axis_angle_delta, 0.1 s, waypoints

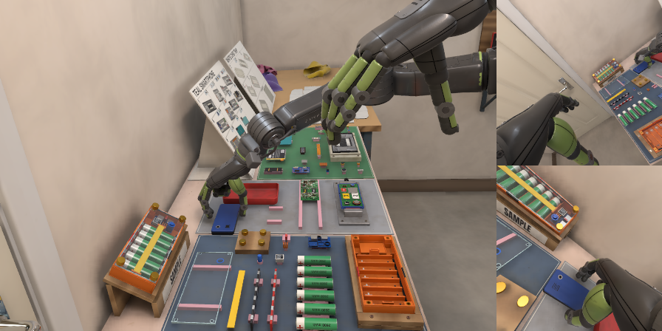R 699 -119 867, 0 1 -100, 100 1 0, 62, tips 15 8 124, 24 85 125, 6 86 125, -10 40 67, -22 39 60. L 419 275 1214, 0 0 -100, -100 0 0, 96, tips 15 12 123, 21 -106 124, 4 -106 125, -13 -107 122, -28 -104 102. Base. Camera 507 700 1368, 14 -90 -42, -99 -12 -7

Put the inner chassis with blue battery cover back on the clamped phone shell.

right position: 0.1 0.1 -1.1; rotation: 0.55 0.83 0.09 0.7; gripper: 6.2; thumb: 0.0 0.0 0.0; index: 0.0 0.0 0.0; middle: 0.0 0.0 0.0; ring: 0.0 0.0 0.0; little: 0.0 0.0 0.0
left position: 0.0 0.0 0.0; rotation: 0.88 -0.46 -0.10 0.1
base: -0.1 0.0 0.0
